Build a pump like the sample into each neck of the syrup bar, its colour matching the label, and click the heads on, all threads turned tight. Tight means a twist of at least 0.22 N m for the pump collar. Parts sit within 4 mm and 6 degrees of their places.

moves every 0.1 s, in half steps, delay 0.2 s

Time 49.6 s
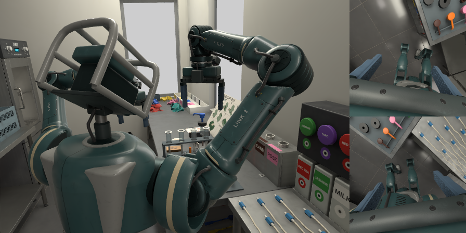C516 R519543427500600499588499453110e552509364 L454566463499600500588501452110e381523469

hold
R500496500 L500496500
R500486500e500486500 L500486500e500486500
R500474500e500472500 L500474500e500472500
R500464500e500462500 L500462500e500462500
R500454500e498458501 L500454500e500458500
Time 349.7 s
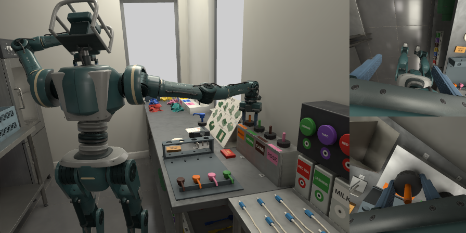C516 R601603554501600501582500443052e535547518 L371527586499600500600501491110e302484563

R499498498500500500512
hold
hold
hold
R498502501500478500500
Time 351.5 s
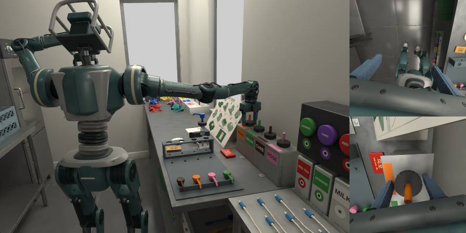C516 R601603554500600500594500535064e535547518 L371527586499600500600501491110e302484563

hold
hold
hold
R498500501500518500500
R498500501500552500500
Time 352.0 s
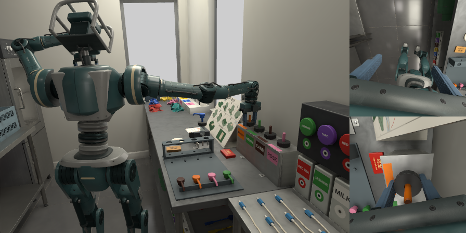C516 R601603554500600500594500535052e535547518 L371527586499600500600501491110e302484563

R498500501500576500500
R498500501500584500500
R497500499500586500500
R497500499498584501500
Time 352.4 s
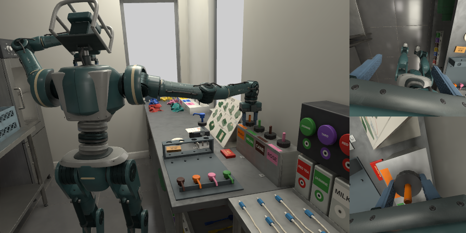C516 R601603554500600500600500503052e535547518 L372527586499600500600501491110e302484563

R497500499498566501500
R497500499500532500500
hold
hold
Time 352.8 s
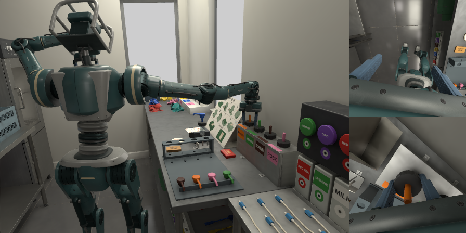C516 R601603554501600500585500447052e534548518 L371527586499600500600501491110e302484563

R500498500
hold
hold
hold
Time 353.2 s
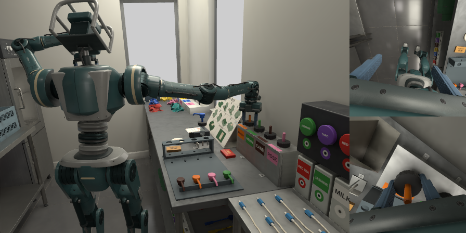C516 R601603554501600500583500445052e534548518 L371527586499600500600501491110e302484563

R498498501500500500512
hold
R499500498
hold
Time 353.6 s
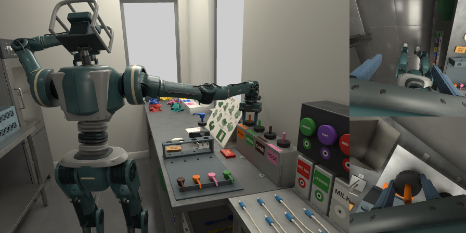C516 R601603554501600501583500445055e534548518 L371527586499600500600501491110e302484563

R500500500500498500500
R500500500500472500500
R498500501500436500500
R498502501500418500500
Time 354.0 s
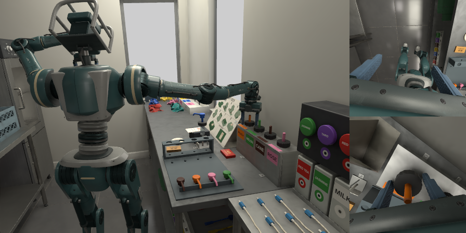C516 R601603554501600500584500445064e535548518 L371527586499600500600501491110e302484563

R500500500500414500500
R500500500500414500500
R500500500500416500500
R500500500500442500500
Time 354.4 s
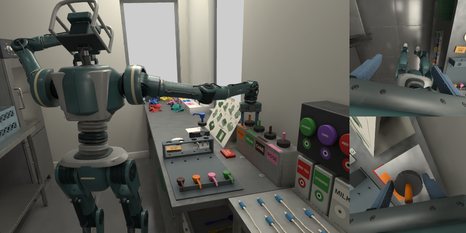C516 R601603554500600500600500498064e535548518 L371527586499600500600501491110e302484563

hold
hold
R500500500500500500485
hold
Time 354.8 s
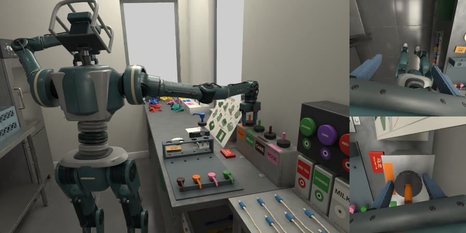C516 R601603554500600500592500539064e535547518 L371527586499600500600501491110e302484563

hold
hold
R499500498501502502500
R499500498501532502496
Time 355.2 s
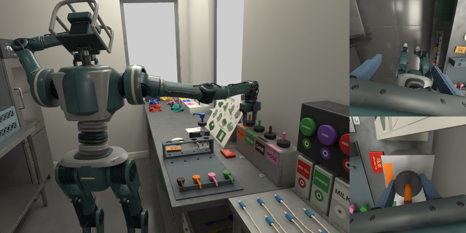C516 R601603554501600500592499539052e535547518 L371527586499600500600501491110e302484563

R499502498498568501500
R499502498498586501500
R497502499498590501500
R497502499498590501500
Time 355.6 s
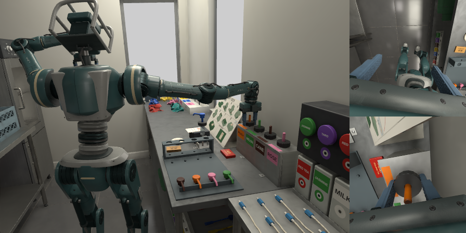C516 R601603554501600501599499515052e535548518 L371527586499600500600501491110e302484563

R497502499499590503500
R497502499499560503500
R496502500499524503500
hold
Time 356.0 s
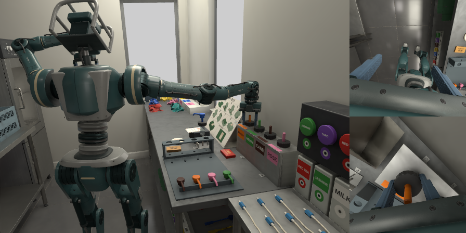C516 R601603554501600500586500449052e534548518 L371527586499600500600501491110e302484563

hold
R500500500500500500500
hold
hold
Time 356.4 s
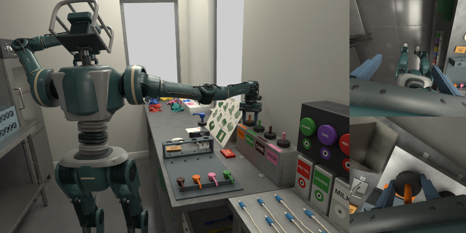C516 R601603554501600500580500440052e534548519 L371527586499600500600501491110e302484563

hold
R500500500500500500512
hold
hold
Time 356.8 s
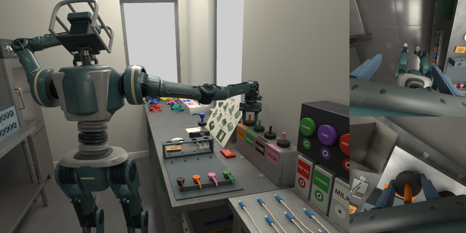C516 R601603554501600500580500440052e534548519 L371527586499600500600501491110e302484563

hold
hold
R498500501501474502500
R496500500501438502500
R497502499500416500500
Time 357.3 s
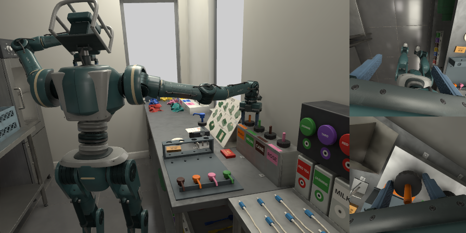C516 R601603554501600500580500440064e534548519 L371527586499600500600501491110e302484563

R500500500500410500500
R500500500502410499500
R500500500502410499500
R502500499500434500500
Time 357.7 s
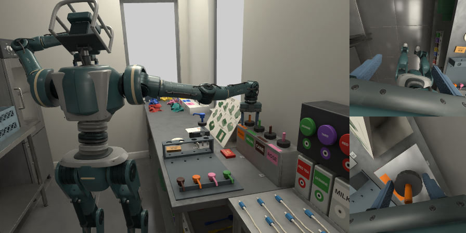C516 R601603554500600500600500492064e534548519 L371527586499600500600501491110e302484563

R500500500500472500500
R498500501500494500500
hold
R502498499500500500485
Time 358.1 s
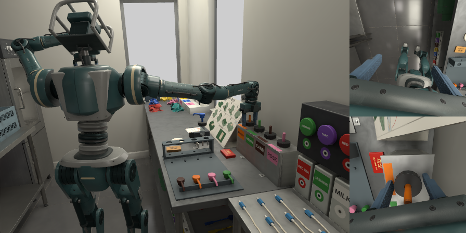C516 R601603554500600500593500538064e534548519 L371527586499600500600501491110e302484563

hold
hold
hold
hold
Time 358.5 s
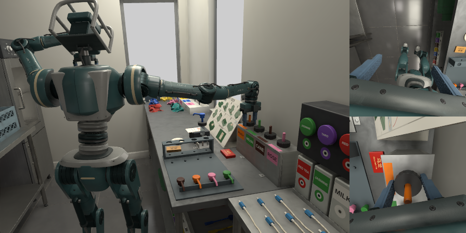C516 R601603554500600500592500538053e534548519 L371527586499600500600501491110e302484563

R500502500500520500496
R500502500500550500500
R498502501500566500500
R498502501500562500500
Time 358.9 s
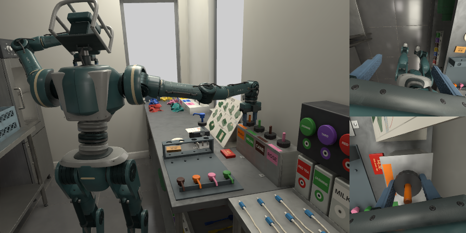C516 R601603554500600500596500528052e534548519 L371527586499600500600501491110e302484563

R498502501498550501500
R499502498498538501500
R497502497499524503500
hold
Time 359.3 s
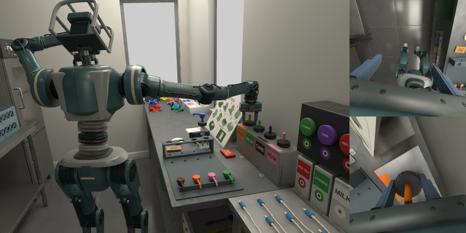C516 R601603554501600500599499486052e534548519 L371527586499600500600501491110e302484563

hold
R497500499500502500513
hold
hold
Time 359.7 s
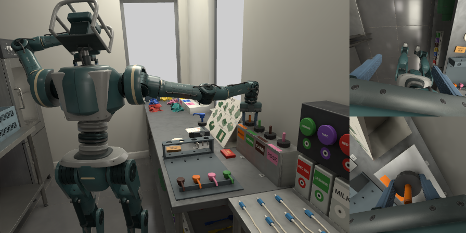C516 R601603554501600500598499480051e534548519 L371527586499600500600501491110e302484563

hold
hold
hold
hold
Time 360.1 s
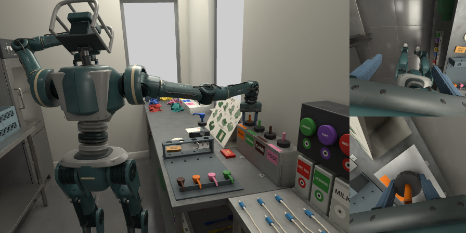C516 R601603554501600500598500480055e534548518 L371527586499600500600501491110e302484563

hold
hold
R500486500
R500462500
R500430500500490500500
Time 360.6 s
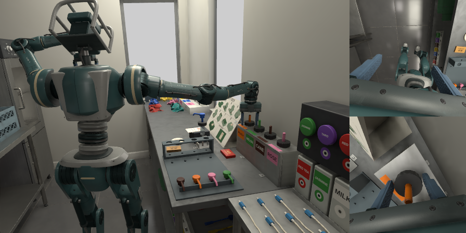C516 R601603554500600500598500479064e534549518 L371527586499600500600501491110e302484563

R500402500500474500500
R500396500500468500500
R500402500500468500500
R498416501501472502500
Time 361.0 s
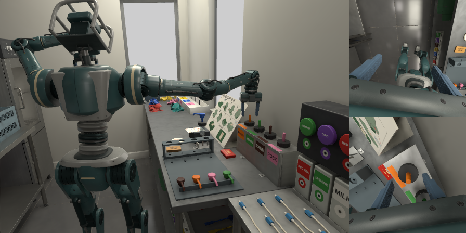C516 R601586554501600500600499492064e535543518 L371527586499600500600501491110e302484563

R499430503500476500500
R499446503500482500500
R500472500500490500500
R501490502
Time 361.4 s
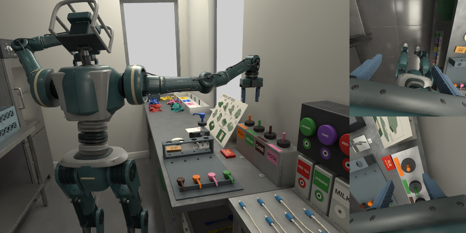C516 R601568554501600500599499511064e535536523 L371527586499600500600501491110e302484563

hold
hold
hold
B494498500
B484496500
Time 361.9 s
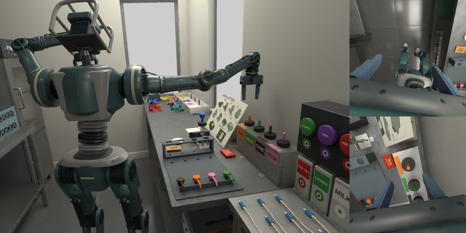C516 R601566554500600500599500514064e535533525 L371527586499600500600501491110e302484563

B473493500
B463490499
B455488499
B448486500
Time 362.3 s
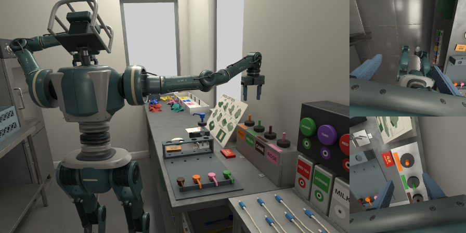C516 R602566548500600500599500514064e536533518 L372528580499600499600500491110e303484556

B442484500
B438483499
B437483499
B438484499
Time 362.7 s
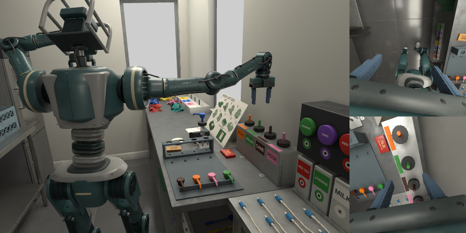C516 R606566524501600500599499514064e540533495 L376527557499600500600500491110e307484534

B440484499
B446485500
B452487500
B459489500
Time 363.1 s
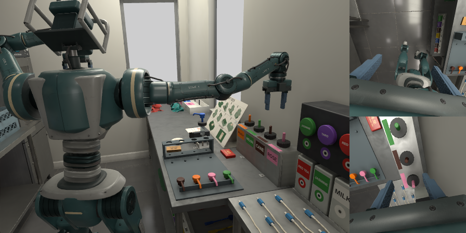C516 R611566495500600501599499513064e545533466 L382527528499600500600501490110e312484506

B468491499
B478494500
B489497500
hold
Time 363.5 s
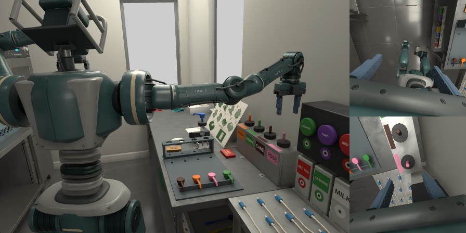C516 R614566476500600501599499513064e548533447 L385527509499600500600501490110e315484487

hold
hold
hold
hold
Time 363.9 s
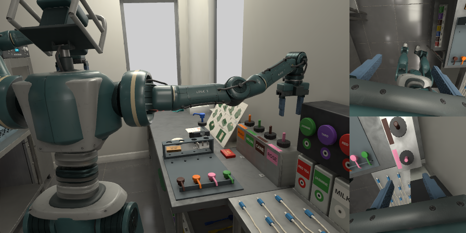C516 R615566473500600500599499513064e549533444 L385527507499600500600501490110e316484484

hold
R498502501500500500486
R489506500500498500500
R478510499500494500500e507518449
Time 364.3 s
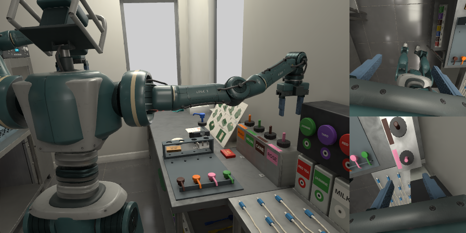C516 R615566473500600500599499513064e549533444 L385527507499600500600501490110e316484484

R472510500500494500500e506500430
R468514501500492500500
R465518502502490499500
R461524504502490499500
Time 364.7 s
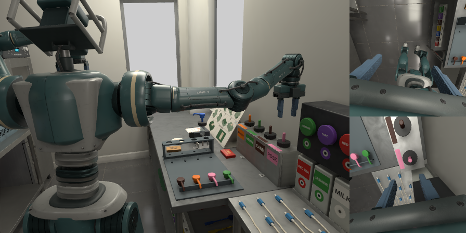C516 R611568473501600500599499517050e550536435 L386527507499600500600501490110e316484484

R459526505501492502500
R461528504501492502500
R449538506503488501500
R424556507500482500500
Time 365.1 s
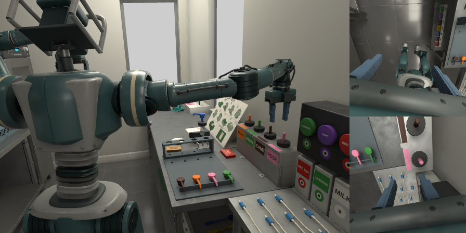C516 R602573474501600500597499524050e549523421 L385527506499600500600501490110e316484484

R404568506500480500500
R398574508501478502500
R399574510501476502500
R401572509500476500500
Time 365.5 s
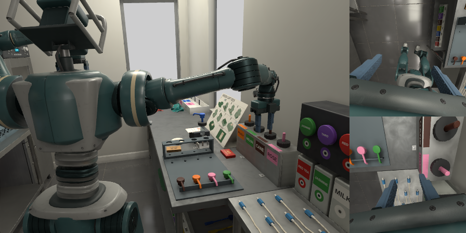C516 R586585476501600500593499536050e547515414 L385527506499600500600501490110e316484484

R400572507500476500500
R401572509501476502500
R399574510501476502500
R401574509500476500500
